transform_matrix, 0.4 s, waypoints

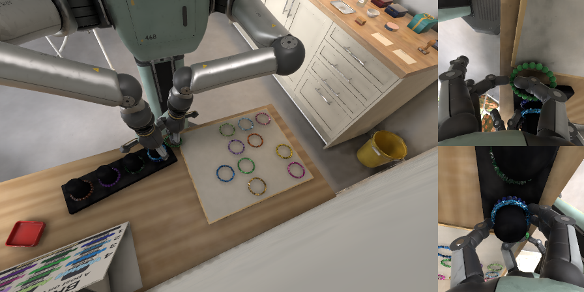R 388 -150 53, -5 7 -100, -94 -35 2, 64, tips 0 -42 145, 23 36 147, 0 40 146, -23 85 143. L 322 -86 14, -9 -24 -97, 99 4 -10, 6, tips 0 14 129, 23 -78 145, 0 -10 131, -23 -77 145. Base. Camera 780 -141 713, -42 28 -86, 40 91 9
right matrix: 0.346 -0.937 -0.053 0.388 -0.934 -0.349 0.075 -0.150 -0.088 0.024 -0.996 0.053; gripper: 0.064; thumb: 0.000 -0.042 0.145; index: 0.023 0.036 0.147; middle: 0.000 0.040 0.146; ring: -0.023 0.085 0.143
left matrix: -0.059 0.994 -0.093 0.322 0.971 0.035 -0.238 -0.086 -0.233 -0.105 -0.967 0.014; gripper: 0.006; thumb: 0.000 0.014 0.129; index: 0.023 -0.078 0.145; middle: 0.000 -0.010 0.131; ring: -0.023 -0.077 0.145
base: 0.000 0.000 0.000

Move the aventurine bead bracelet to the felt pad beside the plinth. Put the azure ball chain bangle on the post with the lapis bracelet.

right matrix: 0.346 -0.937 -0.052 0.389 -0.934 -0.349 0.075 -0.150 -0.088 0.023 -0.996 0.044; gripper: 0.067; thumb: 0.000 -0.043 0.145; index: 0.023 0.038 0.147; middle: 0.000 0.042 0.147; ring: -0.023 0.086 0.143
left gripper: 0.018; thumb: 0.000 0.019 0.129; index: 0.023 -0.097 0.134; middle: 0.000 -0.017 0.130; ring: -0.023 -0.095 0.136
